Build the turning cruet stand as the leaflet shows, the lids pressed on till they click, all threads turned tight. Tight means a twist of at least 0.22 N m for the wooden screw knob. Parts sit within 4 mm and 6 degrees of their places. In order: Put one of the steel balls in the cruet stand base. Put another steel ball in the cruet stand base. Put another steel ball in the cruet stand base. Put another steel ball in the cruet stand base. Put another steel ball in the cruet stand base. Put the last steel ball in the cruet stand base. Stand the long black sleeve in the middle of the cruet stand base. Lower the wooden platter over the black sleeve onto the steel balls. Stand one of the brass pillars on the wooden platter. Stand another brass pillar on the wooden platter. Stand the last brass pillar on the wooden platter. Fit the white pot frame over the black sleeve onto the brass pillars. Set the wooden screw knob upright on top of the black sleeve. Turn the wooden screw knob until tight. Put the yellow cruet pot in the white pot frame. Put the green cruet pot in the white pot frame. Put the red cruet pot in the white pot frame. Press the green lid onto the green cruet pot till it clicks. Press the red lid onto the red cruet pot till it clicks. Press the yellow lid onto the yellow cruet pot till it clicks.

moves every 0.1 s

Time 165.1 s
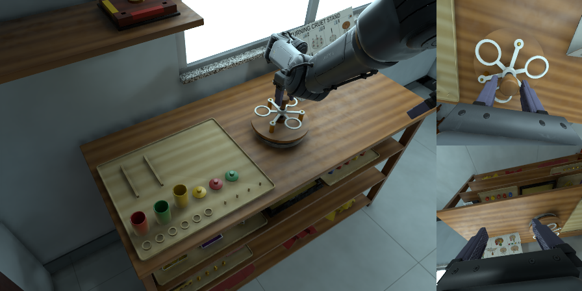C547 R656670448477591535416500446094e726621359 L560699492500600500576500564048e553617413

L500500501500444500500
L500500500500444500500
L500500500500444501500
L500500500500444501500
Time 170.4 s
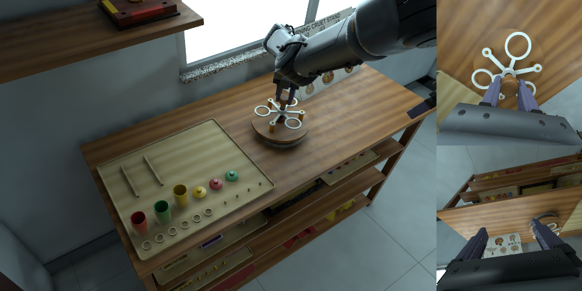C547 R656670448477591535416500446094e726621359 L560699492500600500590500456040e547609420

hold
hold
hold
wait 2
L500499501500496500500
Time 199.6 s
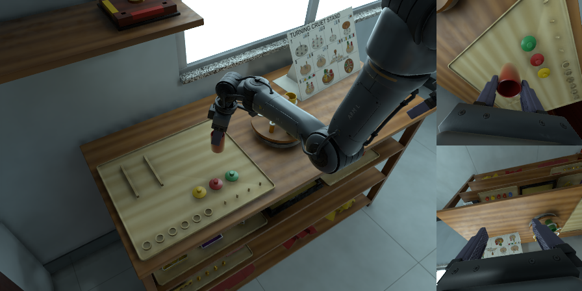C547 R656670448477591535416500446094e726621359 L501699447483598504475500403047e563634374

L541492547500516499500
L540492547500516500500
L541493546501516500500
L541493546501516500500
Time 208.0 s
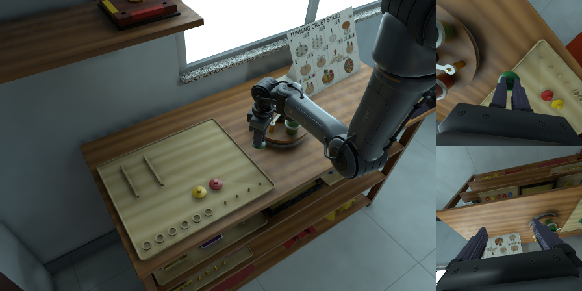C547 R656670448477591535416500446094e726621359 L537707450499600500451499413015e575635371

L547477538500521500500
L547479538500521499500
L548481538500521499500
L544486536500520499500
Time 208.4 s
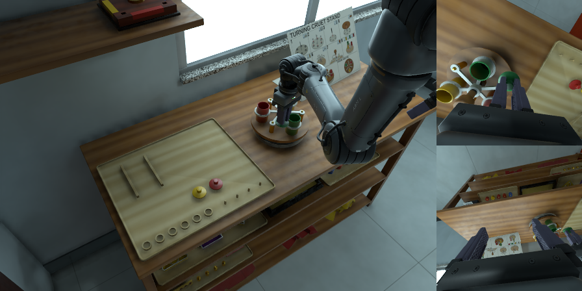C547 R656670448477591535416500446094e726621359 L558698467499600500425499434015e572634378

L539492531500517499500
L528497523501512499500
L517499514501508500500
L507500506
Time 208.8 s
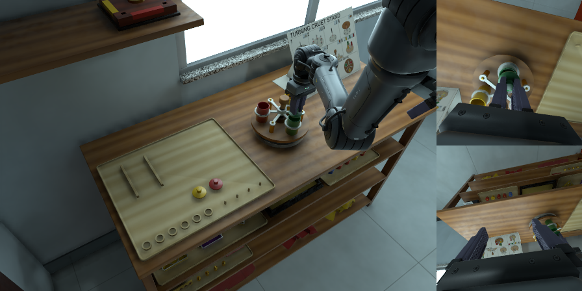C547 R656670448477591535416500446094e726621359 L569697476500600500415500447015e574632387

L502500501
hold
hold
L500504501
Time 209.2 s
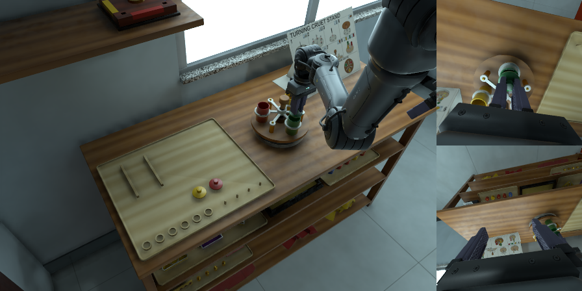C547 R656670448477591535416500446094e726621359 L569697476500600500415500447015e574632387

L500509501
L500510501
L499510500
L499509500
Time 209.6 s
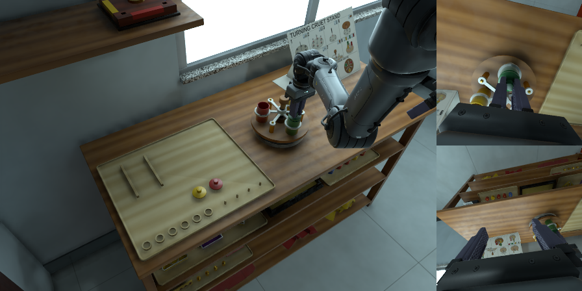C547 R656670448477591535416500446094e726621359 L569701476500600500415500447015e575632388

L500508499
L500506499
L500507499
hold
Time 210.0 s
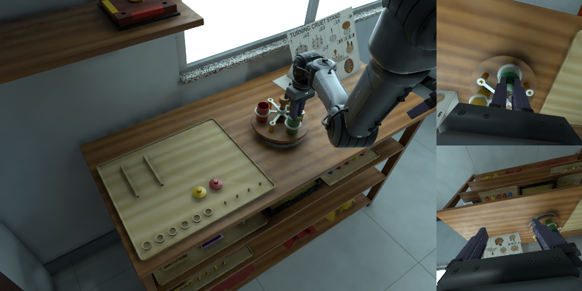C547 R656670448477591535416500446094e726621359 L569702476500600500415500447016e576632388

L500507498
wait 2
L500504499
L500502499499500499512
hold
L500502499500500500500
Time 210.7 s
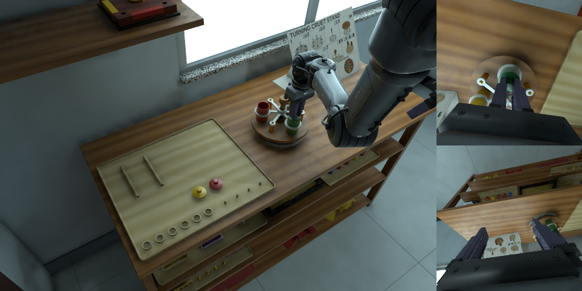C547 R656670448477591535416500446094e726621359 L569702476500600500415500447016e576632389

hold
hold
L500501500
L500498500
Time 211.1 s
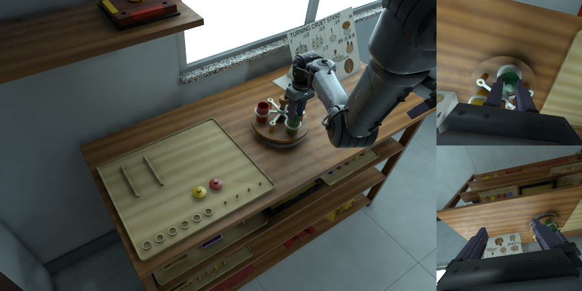C547 R656670448477591535416500446094e726621359 L569703476500600500415500447028e576632388

L500493500
L499488499
L495483496500498500500
L488483492500495500500
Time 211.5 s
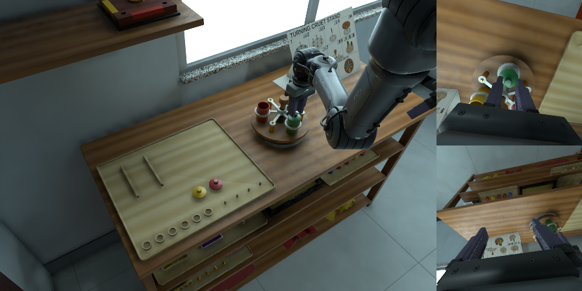C547 R656670448477591535416500446094e726621359 L568698475500600500416500446028e574632387

L477492483500490500500
L466503474500486500505
L459508468500483500500
L455510466500481500506
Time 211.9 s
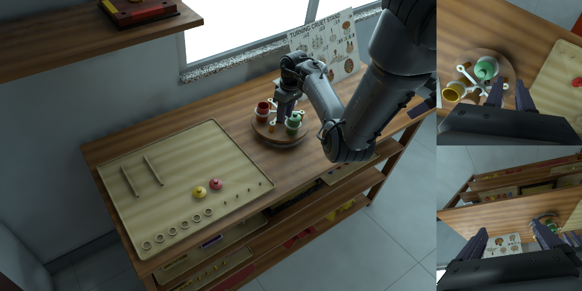C547 R656670448477591535416500446094e726621359 L554697465500600500429500430032e571634378

L453512465500480500500
L453513464500480500500
L454515464499480500500
L454516465499480501500
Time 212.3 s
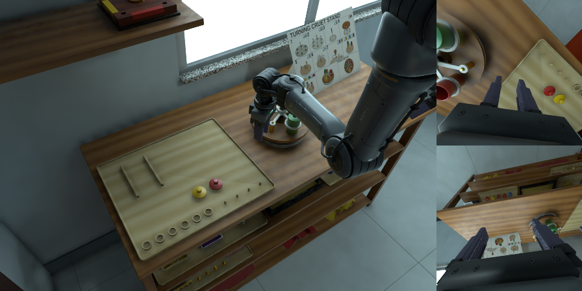C547 R656670448477591535416500446094e726621359 L533703448501600500453500411034e573635371

L454518466500481501500
L455520466500481500500
L456522467500481500500
L457522468500482501500
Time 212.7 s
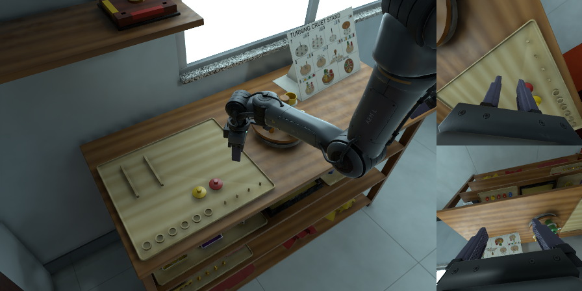C547 R656670448477591535416500446094e726621359 L513712433501600500482500402034e574635373

L462521470500484501500
L468519475500486501500
L477513484500490501500
L486508491500494500500
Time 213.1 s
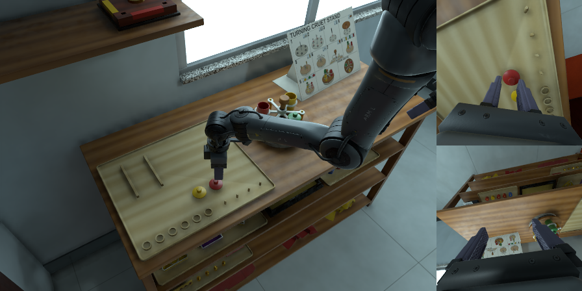C547 R656670448477591535416500446094e726621359 L499720422500600501503501400034e570634378

L493504495
hold
hold
hold
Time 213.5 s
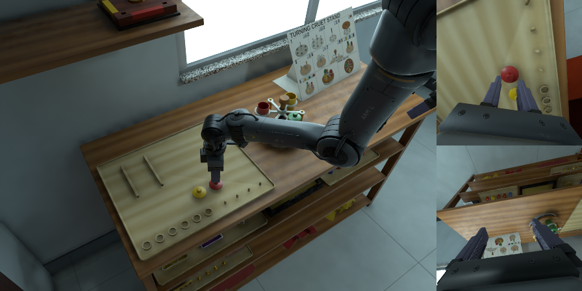C547 R656670448477591535416500446094e726621359 L497721421500600501505501400034e569634379

hold
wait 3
L501504500
L501509500499500500500
L501514500
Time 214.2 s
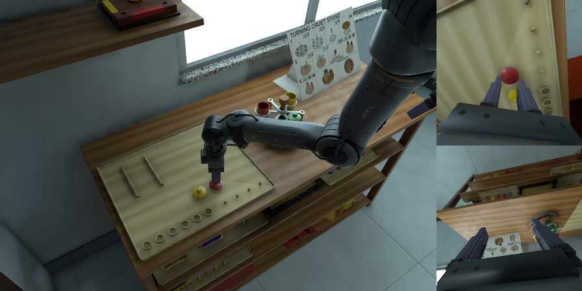C547 R656670448477591535416500446094e726621359 L497723421500600500505500400034e569634379

L500517500
L501516499
L500511500500500501466
L500505500
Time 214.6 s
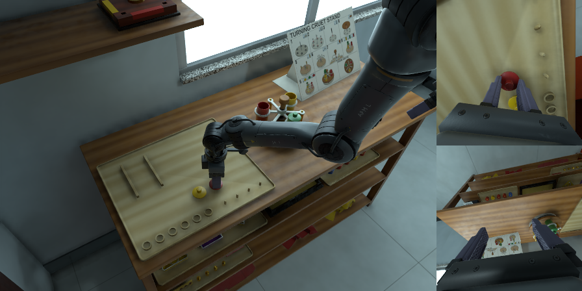C547 R656670448477591535416500446094e726621359 L497730420500600500505500400034e567633382

L500501500500500500500
hold
hold
hold
L500499500
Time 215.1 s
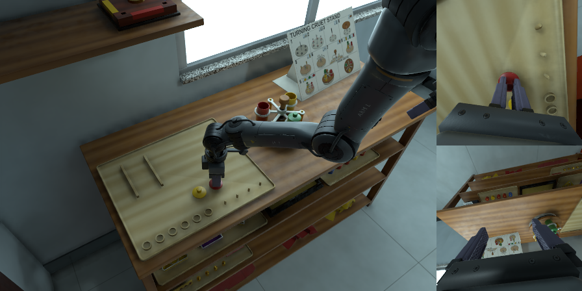C547 R656670448477591535416500446094e726621359 L498730421500600500505500400016e567633382

L499493500
L500486501
L505479508500503500500
L512473517500506500500
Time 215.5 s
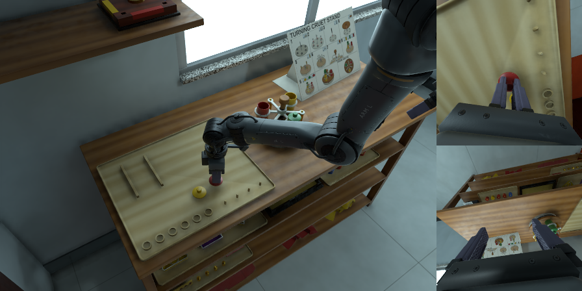C547 R656670448477591535416500446094e726621359 L498724422499600500503500400016e569634380

L520473531500510500500
L526475542500514500500
L529476548500517499500
L530477549500517499500
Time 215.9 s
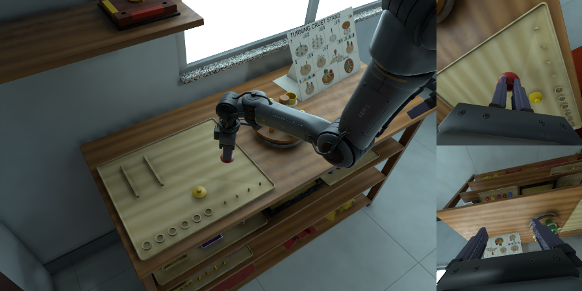C547 R656670448477591535416500446094e726621359 L509712439499600500483500401016e570634379

L530478550500517500500
L531479550500517500500
L532481551500517499500
L531483551501517499500
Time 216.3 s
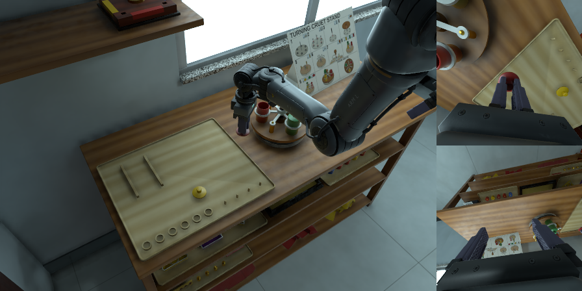C547 R656670448477591535416500446094e726621359 L523703462499600499458499409016e566632387

L531484551501518500500
L532486551500518500500
L529490547500516499500
L525494541501514499500
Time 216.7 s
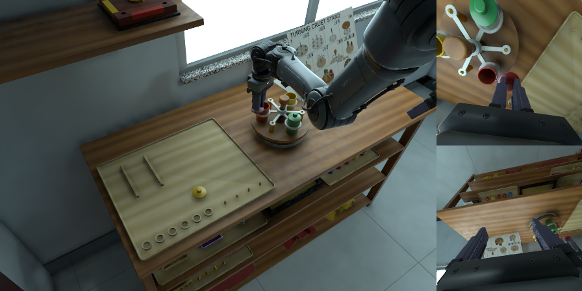C547 R656670448477591535416500446094e727621359 L536697484500600499435499424016e566626402

L519497529501510500500
L512499517500506500500
L504500508
hold
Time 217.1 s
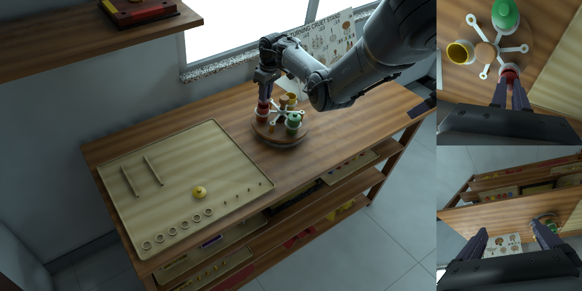C547 R656670448477591535416500446094e726621359 L542696493500600500427500431016e566622410

hold
hold
hold
L500505499
